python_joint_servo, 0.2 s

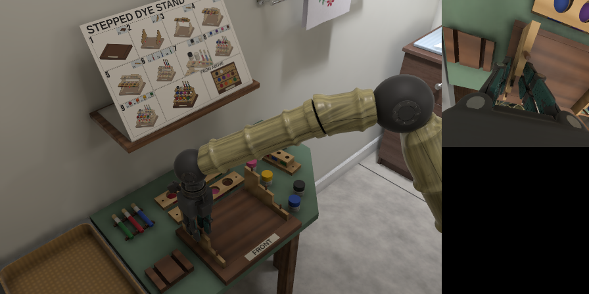R joints 149 3 22 90 -16 -62 -135, 774 -60 90, 1 0 -100, -33 -94 0, 26. Torso joints 321. Base. Camera 315 522 976, 42 -65 -63, -86 -51 -4
arm.servo_j([2.594, 0.060, 0.388, 1.577, -0.285, -1.079, -2.360])
arm.gripper.move(0.026)
torso.move(0.321)
base.move(0.000, 0.000, 0.000)

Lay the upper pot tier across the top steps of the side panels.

arm.servo_j([2.619, 0.054, 0.386, 1.551, -0.264, -1.123, -2.361])
